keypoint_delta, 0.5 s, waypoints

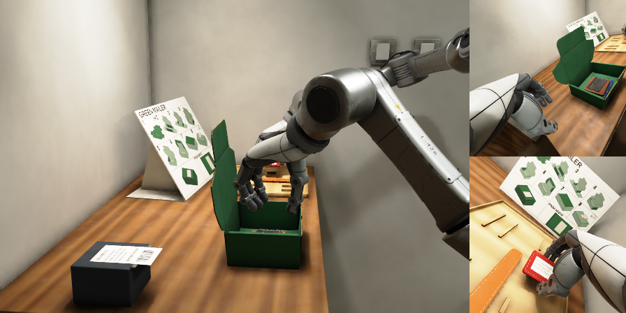R 122 407 1729, -3 100 0, -99 -3 12, 52, tips 12 13 134, 25 80 135, 6 81 135, -11 81 131. L 67 260 814, 6 96 27, 85 9 -52, 40, tips 14 -22 134, 25 -79 135, 7 -79 135, -11 -79 131. Base. Camera 463, 0 22 98, 100 1 0

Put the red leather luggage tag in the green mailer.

R500471500485499501514500497t501513499i500494500m500496499r500497499 L500500500503501498496500503t500501500i500500500r500501500 B500500500
